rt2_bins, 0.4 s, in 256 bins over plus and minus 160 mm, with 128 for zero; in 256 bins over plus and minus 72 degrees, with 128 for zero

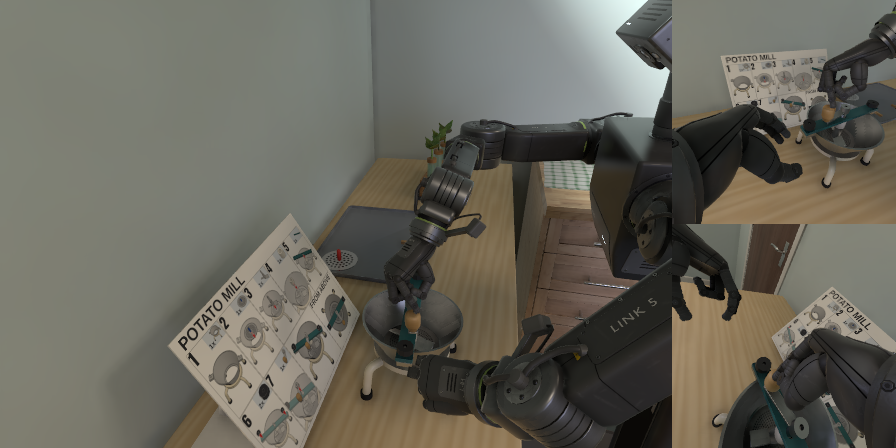R 432 297 1039, -17 19 -97, 75 67 0, 0, tips 18 37 67, 16 34 102, 5 37 63, -8 34 56, -19 32 50. L 363 417 1036, 0 -64 -77, -100 0 -1, 37, tips 12 -15 104, 20 -64 105, 5 -64 106, -8 -34 56, -18 -32 50. Base. Camera 340 841 1498, 33 -82 -47, -94 -33 -7

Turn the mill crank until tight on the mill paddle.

0 156 121 128 128 128 128 255 128 128 128 128 129 128 128 128 128 128 128 128 128 128 128 128 128 128 128 128 128 138 128 128 128 128 128 128 128 128 128 128 128 128 128 128 128 128 128 128
